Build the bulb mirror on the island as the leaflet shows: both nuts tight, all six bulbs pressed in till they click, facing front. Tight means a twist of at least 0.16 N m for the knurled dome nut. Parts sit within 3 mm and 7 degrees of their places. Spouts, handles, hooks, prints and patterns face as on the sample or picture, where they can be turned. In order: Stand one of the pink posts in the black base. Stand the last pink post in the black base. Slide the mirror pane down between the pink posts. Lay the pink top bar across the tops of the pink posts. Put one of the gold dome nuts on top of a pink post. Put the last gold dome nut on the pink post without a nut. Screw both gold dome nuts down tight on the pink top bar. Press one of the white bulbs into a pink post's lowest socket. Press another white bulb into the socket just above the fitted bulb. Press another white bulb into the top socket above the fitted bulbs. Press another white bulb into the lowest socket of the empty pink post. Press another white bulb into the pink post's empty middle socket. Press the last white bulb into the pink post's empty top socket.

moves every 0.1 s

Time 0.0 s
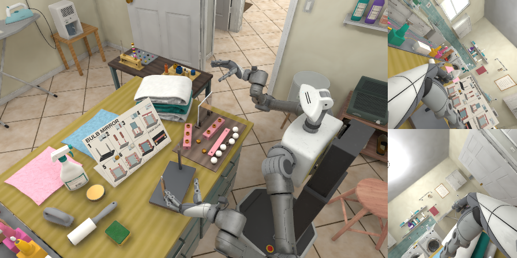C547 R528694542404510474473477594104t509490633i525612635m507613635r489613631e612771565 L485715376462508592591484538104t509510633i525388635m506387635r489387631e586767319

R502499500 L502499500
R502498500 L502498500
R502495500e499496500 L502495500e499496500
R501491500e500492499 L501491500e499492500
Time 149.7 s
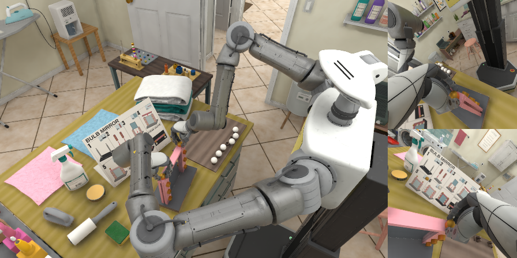C547 R481723439499600500426499567016t516535633i526567635m506567634r489544568e542613474 L464723395499600500413500451016t516465634i526434635m506433635r490456568e475655306

Rt503528489m500486495r500500497 L502500501499544500500t503473489i497515495r500500497
R501500501t502528489r500500497 L502500501499549500500t502473488i498515494r500500497
Rt503529489r500500497 L502499503499540500500t502473489i498513495m500514494r500500497e494503539
Rt503529488i498486495m499488494r500501497 L502499502499521500500t502473489r500499497
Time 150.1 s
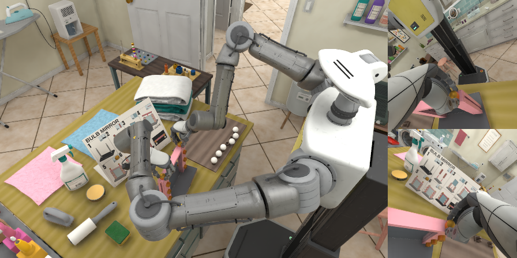C547 R480723439499600500425500567016t516534634i525566635m507566635r489544564e542613474 L463724395500600500400500506016t516465633i526434635m506433634r490456564e472657321

Rt503529488r500501497 Lt502473489r500499497
Rt502529488m500488495 Lt502473489i497515495
Rt502529488r500501498 L503499500t502473489r500499498
R501500501500513500500t502529488 Lt502473489i498515494
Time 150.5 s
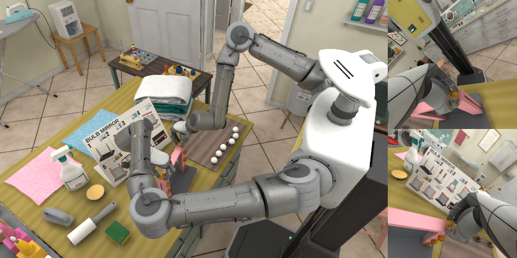C547 R480723439499600500427500568016t516534634i526566635m507567635r489545561e542613474 L463724395500600500400500508016t516465633i525434635m506433634r489455561e471657323

R501500501500535500500t502529488r500502499e486509474 Lt502473489m501512495r499498499
R502500499500538500500t502529488 Lt502472489
R502500499500522500500t502530488 Lt502472489i497514495
Rt502529489i497489496m499486494 Lt501473489
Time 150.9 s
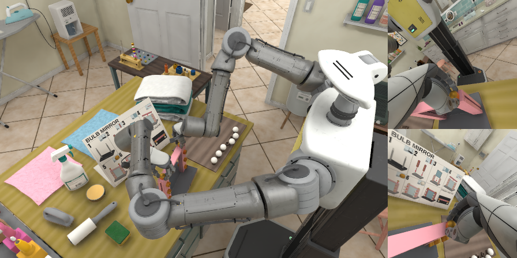C547 R480723439499600500458500591016t516534634i526564634m507568635r489547560e538615466 L463724395500600500400500508016t516465633i526434635m506433635r489453560e471657323

R503500502t502529488 Lt501473489
Rt502529488 Lt501472489
Rt501521493i499493498m499490496 Lt501480493i498510496m500509496
R502499501t500506498i500498499m500497499 L503498500t500494498i499503499m500503499
R502499501500501500500t500499500i500501500m500501500 Lt500501500i500499500m500499500
R502498501 L502497500
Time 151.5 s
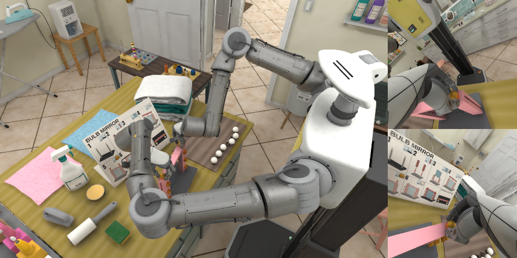C547 R480723439499600500458500591019t516532634i526565634m507569635r489547560e538615466 L464724395500600500400500508018t516467634i526433635m506433635r489453560e471657323

R502496501m500501500 L502495500i500499500m500499500
R502493501t500500499i500501500m500501500 L502492500t500500499i500499500m500499500
R502490500t500498500i500503500m500503500 L502490500t500502500i500497500m500497500
Rt499494500i500509500m500506500r500498504 Lt499506500i500493500m501493500r500502504
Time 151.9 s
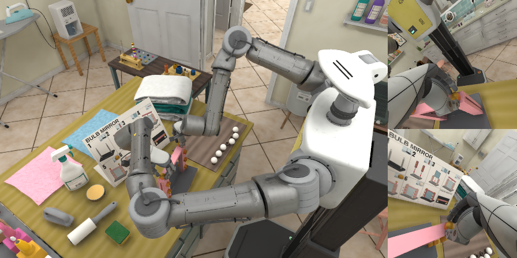C547 R480721439499600500459500591022t515530634i526567635m507571635r489547560e538614466 L464721395500600500400500509022t515469633i526431635m506430635r489453560e471656322

Rt499493500i500510500m500507500r500499505 Lt499507500i500492500m501493500r500501505
Rt499495500r500499506 Lt499505500i500494500r500501506
Rr500499506 L501499501r501501506
Lr501501505
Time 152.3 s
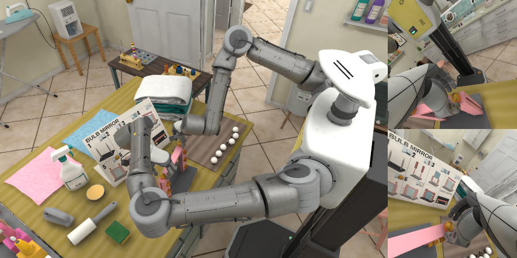C547 R480721439499600500459500591037t514524634i526577635m507577635r489545567e538614466 L464721395500600500400500509036t514475634i526423635m507423635r489455567e471656323

Ri500501501r500499504 Lr500501504
R502499501r500499502 L502498501r500501502
hold
hold
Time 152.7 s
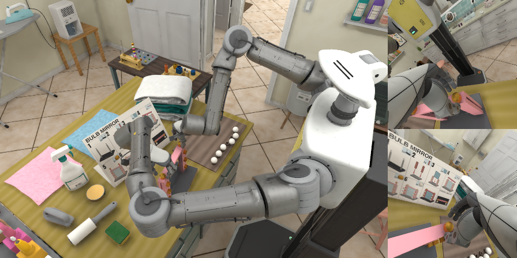C547 R480721439499600500459500591038t514523634i526578636m507578635r489543571e538614467 L464721395500600500400500509037t514476634i526423635m507423635r489457571e471656323

R502498501 L502499501t500501500i500499500m500499500
R502492501t499496500i500504500m500504500 L502497501t499505500i500495500m500495500
R504485501499499500500t499494500i500507500m500507500e504491502 L502495500500497500500t499506500i500493500m500494500
R508485502498495501500e509486509 L502496500500477500500i500495500m500495500
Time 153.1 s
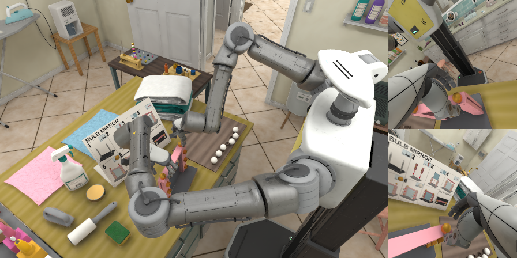C547 R481717439499600499458500591048t513519634i526583636m507583635r489543571e540611467 L464720395500600500400500504047t513481634i526417635m507418635r489457571e471655322

R512488504496492503500 L502498500500456501500
R516493505495490504500 L502499499500445501500e509492455
R519497506494488504500t500499500 L502499499501443500500
R521501507494487504500 L501499500501443500500
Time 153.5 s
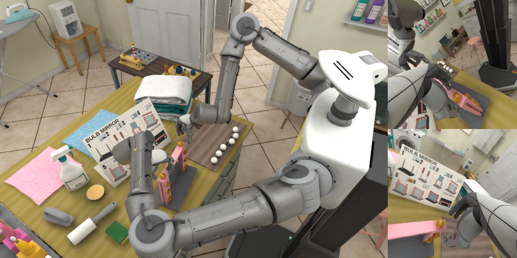C547 R487715441495599492443504582051t513517634i526584636m507585635r489543571e546607477 L464720395499600498426498432049t513482634i526416635m507416635r489457571e475652305

R520503507493487504500 L501499501501443500500
R518505506493488503500e518514537 L501499501502447501500
R517505506494489503500e518521537 L502499500502453501500
R516505505495490503500e519523536 L503499500502456500500e511505478
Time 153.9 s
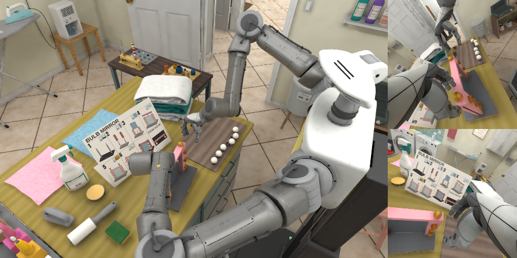C547 R494717443492598482430507571051t513517634i526584636m507585635r489543571e554612493 L463720395500600498491498400049t513482634i526416635m507416635r489457571e481646290

R516507505495490504500e520521533 L504499501502456500500e512530482
R516509505494489504500 L503500501501454501500e509544487
R517511506493488504500e526527534 L502500500501450501500
R519514507493488504500e531537538 L501499501502448502500
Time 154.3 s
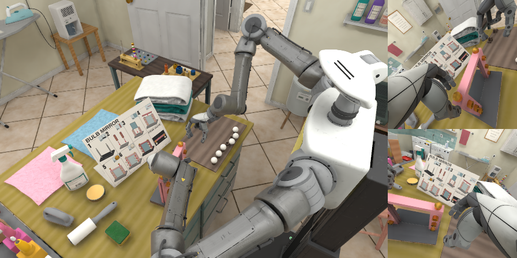C547 R500721445491596473419509558051t513517634i526585636m507585635r489543571e563621506 L464720395501600499557499418049t513482634i526416635m507416635r489457571e485660285

R520517508493487504500e533539535 L501499502503462501500
R520519508493487504500e532534529 L501500502504482499500
R520521506493486504500e532534524 L501503500506492496500
R519523505493486505500e533535522 L501503498509493494500
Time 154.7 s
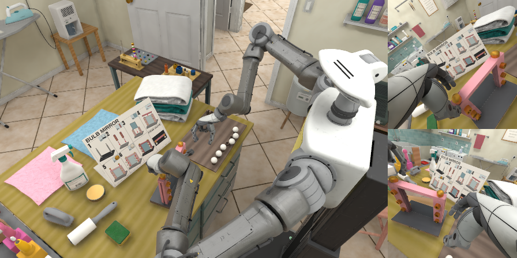C547 R508729447492592462408508539051t513517634i526585636m507585635r489543571e576636519 L464721396504600507578501437049t513482634i526416635m507416635r489457571e485668286

R519525505493487505500e533534520 L501504497511492493500
R519528506493487504500 L501504498512491493500
R519530507493487504500 L501506499513491492500
R519530507492487504500 L501506500513491492500
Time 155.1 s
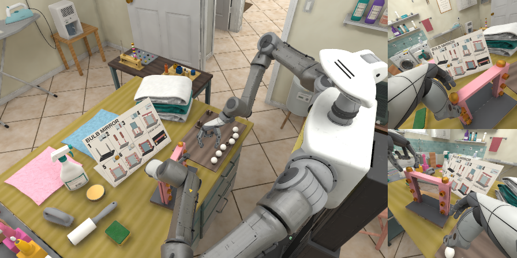C547 R516741449495588452402505520051t513517634i526585636m507585635r489543571e590650527 L464723396513596526585502448049t513482634i526416635m507416635r489457571e490672281

R518531506493487504500 L501507499513491492500
R516531506494488504500 L501507499513491492500
R514529504494490504500 L501509498512492493500
R511527504495493503500 L501511498510493494500
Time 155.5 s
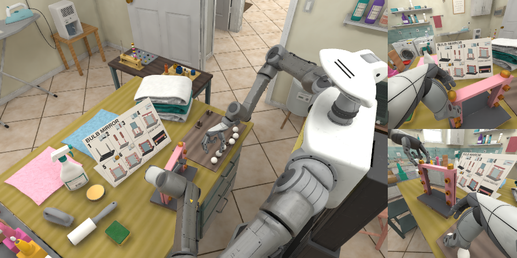C547 R522754451499583444400501503051t513517634i526585636m507585635r489543571e604667529 L464726396519588544591501459049t513482634i526416635m507416635r489457571e496678276

R507522503497496502500 L501510499507495496500
R504516501499498501500 L501506500505496497500
R502509500 L501503499
hold
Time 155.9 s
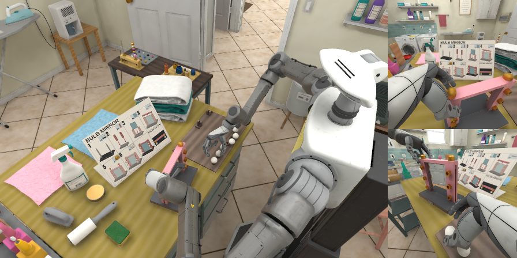C547 R524760452500582443400500500051t513517634i526585636m507585635r489543571e608676528 L464728396520584551593500463049t513482634i526416635m507416635r489457571e500684274

hold
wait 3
R500499499 L500499500
hold
R500499499
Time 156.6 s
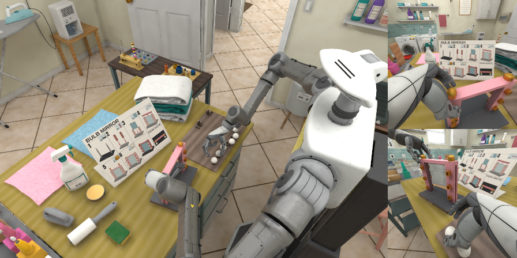C547 R523760451500582443400500501051t513517634i526585636m507585635r489543571e608676528 L464728396520584550593500463049t513482634i526416635m507416635r489457571e500684274

hold
hold
hold
R501505500t500503500i500496500m500497500 Lt500497500i500503500m500503500
R501512500t501505500i500494500m500495500 L501500499t501495500i500505500m500505500
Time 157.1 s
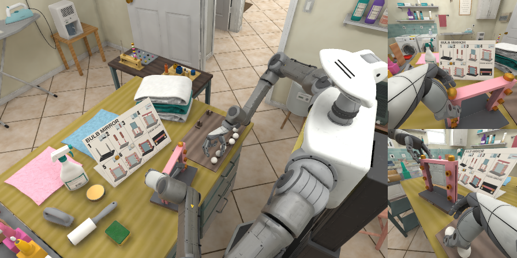C547 R523760451500582443400500501050t513518634i526584636m507584635r489543571e608677527 L464728396520584550593500463048t513481634i526417635m507417635r489457571e500684274

R501516500499499500500i500494500 L501500498i500505500
R502518501t501504500i499494500m500495500 Lt501497500i500505500m500505500
R501516501t501504500i500494500m500495500 L501499499501500500500t500497500i500505500m500505500
R501512500i500494500m500495500 Li500505500m500505500
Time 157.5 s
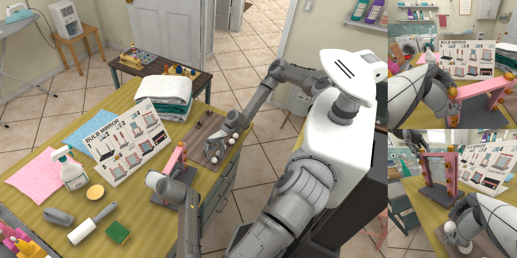C547 R523768451500582442400500500037t514523634i526575636m507577635r489543571e609684525 L464729396520584551593500463036t514476634i526424635m507424635r489457571e500684274

R502506500t501503500i500494500m500495500 Lt500497500i500505500m500505500
R501502500t501503500i500494499m500495500 Lt500497500i500505500m500505500
R501500500t501504500m500495500 Lt500497500i500505500m500505500
Ri500499500m500498500 Lt500497501i500499500m500499500
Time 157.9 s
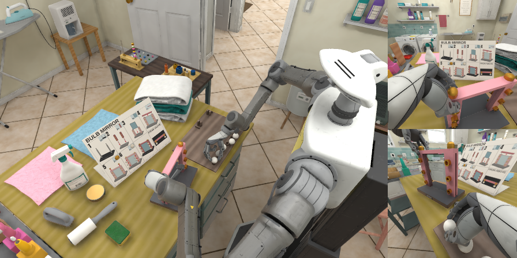C547 R523769452500582442400500500028t515527634i526569635m507571635r489543571e610686524 L464729396520584551593500463029t515473634i526429636m507428636r489457571e500684274

Rt500506499i499496499m499497499 Lt500501501i499501500m500501500
Rt502523493i498488496m499489495r500500498 Lt501485496i498509498m500509497r500500499
Rt503530489i497483494m499485493r500500497 L502499500t503469488i498518494m499517493r500500497
Rt502529490r500500497 Lt505459481i497524491m499522489r500500497
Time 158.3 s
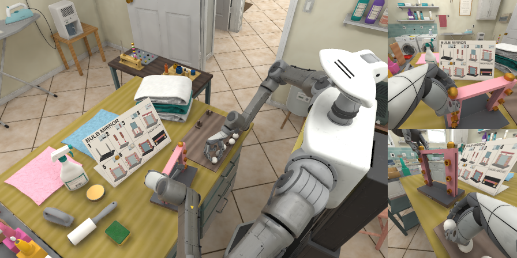C547 R523769451500582442400500500024t515530633i526569635m507570635r489544569e610686525 L464729396520584551593500463025t515471634i526430636m507429635r489457570e500684274

Rt502528490i497483494m499485494r500500497 Lt505460482r500500497
Rt502528490r500500497 Lt505459482i496524491m498522490r500500497
Rt502528490r500500497 Lt505459481r500500497
R502500500t502529490r500500497 Lt505459481r500500497
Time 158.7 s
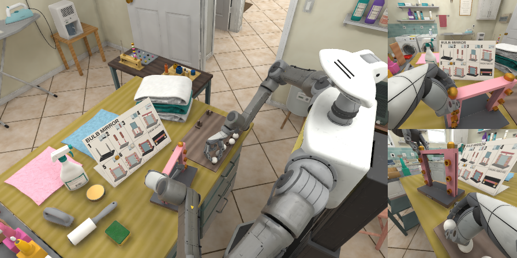C547 R523769451500582442400500500023t515530634i526569635m506570635r490544565e610686525 L464729396520584551593500463024t515470634i525430635m506430635r489457566e500684274

Rt502529490r500501497 Lt505459481r500499497
Rt502531489i497482494m500484494r500501497 Lt505459481r500499497
Rt503535486i497480493m500482493 Lt504459481r500499497
Rt503538483i497478492m500480491r500501498 Lt504459481r500499498
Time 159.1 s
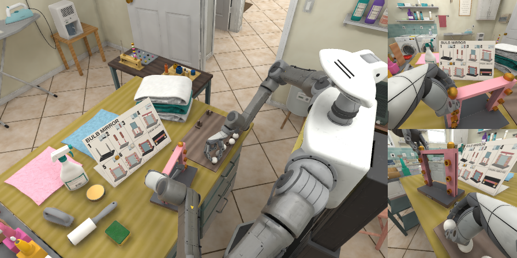C547 R523769452500582442400500500023t515530634i526568635m507570635r489545562e610686525 L464729396520584551593500463024t515470634i525430635m505430635r489455562e500684274

R502495500t504540482i496477491 Lt504459481r500499499
R502487500t504540482m498479490r499502499 Lt504459481r500498499
R500479496502499501500t503537484i496479492m498481491 Lt504459481
R497475491505497503500t502530489i498483494m499485494r500501499 Lt504459481
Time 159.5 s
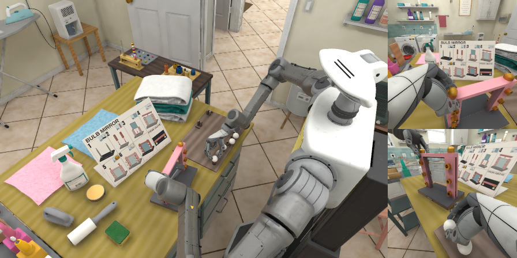C547 R523765451500582443400499499023t515530634i525568635m506570635r489547560e609682526 L464729396520584551593500463024t515470634i525430635m505430635r489453560e500684274

R493480484508494506500t502530489e473478502 Lt504460482
R490490479511492508500t502535486i496481493m499483492e466485497 Lt503460482
R488497475513491508500t503538483i496479491m499480490e462492492 Lt503460482
R488500474514490508500t503537484i496479492m499481491e462495489 Lt503460482
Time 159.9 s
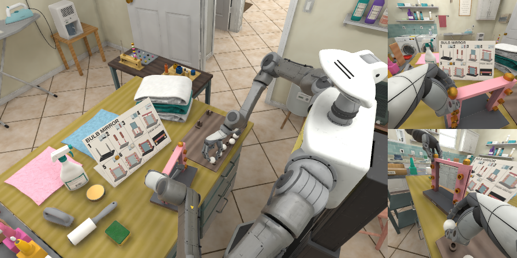C547 R519760444496590456401490488023t515530634i526568635m508570635r489547559e597675525 L464729396520584551593500463024t515470634i525430635m505430635r489453560e500684274

R489501475514490509500t501530488i497483493m498485493e462496487 Lt503459482
R489500475514491510500t501528490i497484495m498486494e461495485 Lt503459482
R490500475514491510500t501529490 Lt503459482
R489501475514491509500t501529490 Lt503460482
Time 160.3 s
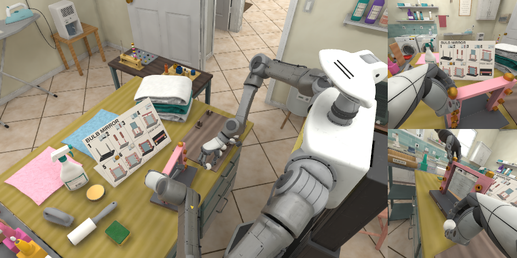C547 R514761434488596474406481472023t515530634i527568636m507570635r489547559e581673519 L464729396520584551593500463024t515470634i525430635m505430635r489453560e500684274

R489501475514490509500t501529490i497484494r500500501 Lt503460482
R490501475514490509500t501529489 Lt502460482
R490501475514491509500t501529489e464496475 Lt502460482
R490502475514491509500t501529489e464496472 Lt502460482
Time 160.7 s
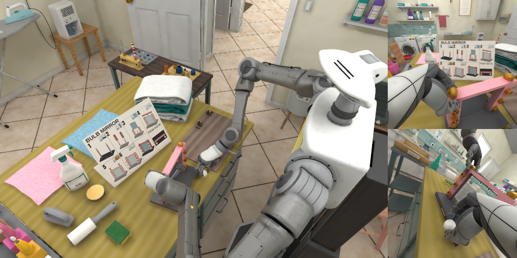C547 R508763424478597491414476455023t515529634i527567635m507570635r489547560e566672509 L464729396520584551593500463024t515470634i525430635m505430635r489453560e500684274

R490502476514491510500t501531488m499485493e467497471 Lt502460482
R490502476514491510500t501531488e470500470 Lt502460482
R490501475514491509500t501531489i496484494e471499469 Lt502460482
R490502475514491509500t501531489e472498468 Lt502460482
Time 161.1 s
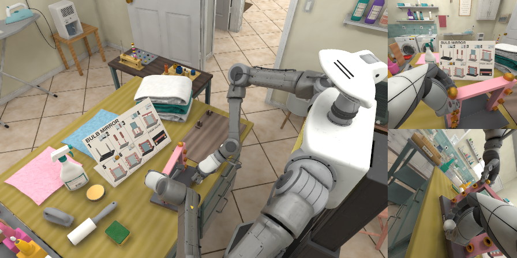C547 R503764414464593507425476439023t515530634i526568636m507569635r489547560e553671496 L464729396520584551593500463024t515470634i525430635m505430635r489453560e500684274

R490502476513491509500t501533487i497482493m499484493e475499467 Lt501460482
R491502476513491509500t501530489i498484494m500486494e477499466 Lt501460482
R491502476514491509500t500529489 Lt501460482
R491503476514490510500t501531489i496484494m500485494e486509471 Lt501460482
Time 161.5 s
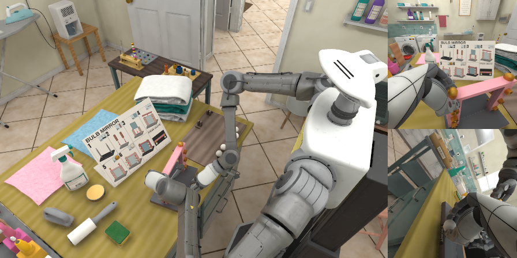C547 R498765404450585519437480425023t515529634i527567635m507569635r489547560e543671482 L464729396520583551593500463024t515470634i525430635m505430635r489453560e500684274

R490503476514491510500t501531489e495519479 Lt501460482
R490502477513491509500t502535486i496481493m499483493e500524483 Lt501460482
R491502477513491509500t502539483i497479491m498481491e501523484 Lt501460482
R490503477514490510500t503541482i497478491e503526484 Lt500460482
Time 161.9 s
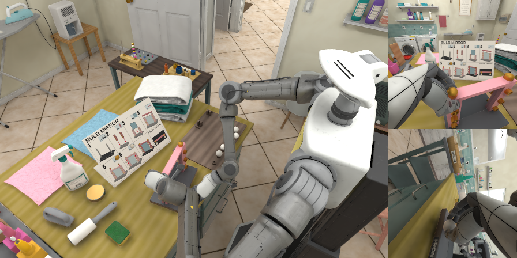C547 R492766394436572527450488414023t515530634i526567635m507569635r489547560e542679473 L464729396520584551593500463024t515470634i525430635m505430635r489453560e500684274

R488503479513491509500t503541482e503524484 Lt500460482
R484502483512492508500t502540481m500480490e502518485 Lt500460482
R483501490509494506500t502540481e503515491 Lt500460482
R484501498504496504500t502540482e506514499 Lt500460482
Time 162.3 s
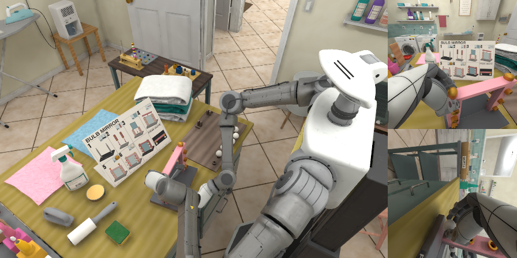C547 R485767387425559531461499408022t515530633i527567635m507569635r489547560e543688467 L464729396520583551593500463024t515470634i525430635m505430635r489453560e500684274

R489500502501498502500t502540482e507511503 Lt500460482
Rt502537484i495480492m499482491e504506502 Lt500460482
Rt500530489i496484494m499486494r500500499 Lt500460482
Rt500528490i496485494 Lt499460482
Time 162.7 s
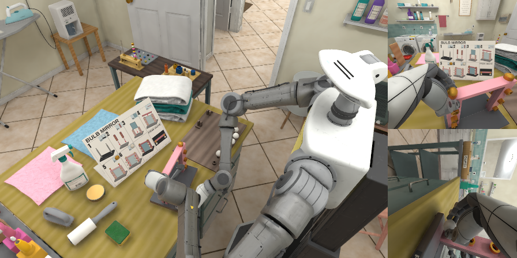C547 R482767388424558530463499407022t515530634i526567635m508569635r489547560e544691468 L464729396520583551593500463024t515470634i525430635m505430635r489453560e500684274

Rt500529490 Lt499460482
Rt500529489 Lt499460482
R501499501t500529489 Lt499460482
R499499501501502501500t500529489r500500501 Lt499460482
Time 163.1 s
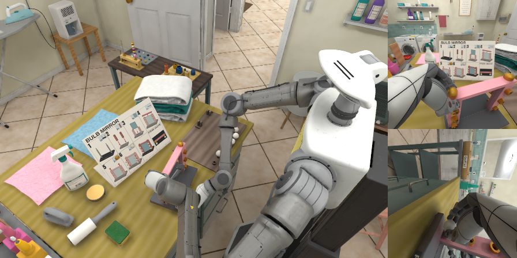C547 R482767388424558530463499407023t515529634i525568635m507569635r489547559e544691469 L464729396520583551593500463024t515470634i525430635m505430635r489453560e500684274

R497498502501503501500t500529490 Lt499460482
R497498501501503501500t499529490 Lt499460482
R496499502t499529490 Lt498460482
R496499502t499529489 Lt498460482
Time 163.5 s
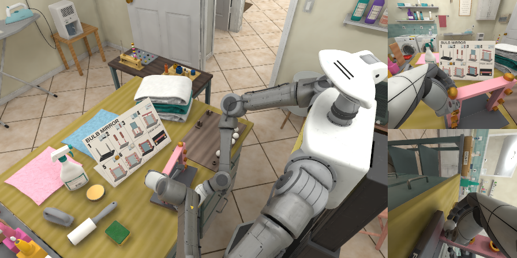C547 R479767389424556534459500409023t515529634i525567635m507569635r489547560e544691467 L464729396520583551593500463024t515470634i525430635m505430635r489453560e500684274

R496499502t499529489m499487494 Lt498460482
R498499502t499529489 Lt498460482
Rt500533487i497482493m499484493 Lt498460482
Rt501537485i497480492m499482492 Lt498460482
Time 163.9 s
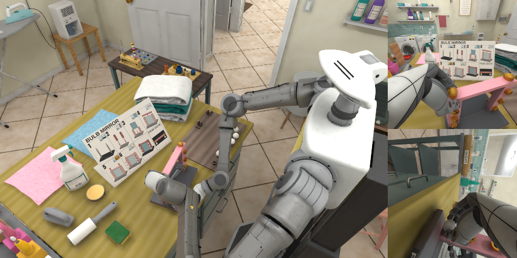C547 R478767389424556533460500409023t515530633i525568635m506569635r489547560e544691467 L464729396520583551593500463024t515470634i525430635m505430635r489453560e500684274

Rt501540482i497478491m499480490 Lt498460482
R501499501t501540482 Lt497460482
R498499502t501540482 L502502499t497460482
R495499503t501540482 L502505499t497460482
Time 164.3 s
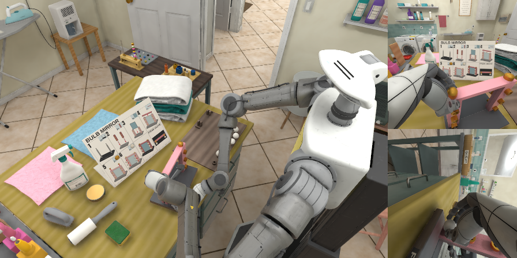C547 R478767389424556533460500409022t515530633i527567635m506569635r489547560e544691467 L464729396520583551593501463024t515470634i525430635m505430635r489453560e500684274

R494499504t500537484i495480492m500482491 L503507499t497460482
R493499505t499530489i496484495m501485494r500500499 L504510498t497460482
R489499506t499534486i496482493m500483493 L505513498t497461482
R485499508t500539484i496480492m499482492 L506515498t505460481
